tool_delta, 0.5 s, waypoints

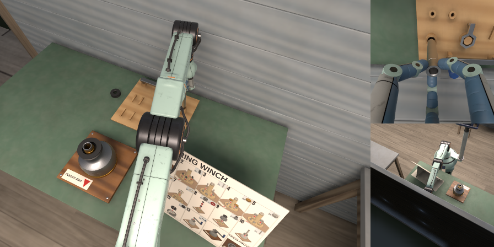R 18 671 580, 1 100 4, -63 -2 77, 18, tips 0 -16 146, 16 9 146, -15 8 146. Base. Camera 867, 3 86 51, 100 -4 0

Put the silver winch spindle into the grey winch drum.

R686507425500501461485t500511494i485491491m515492491 B500500500
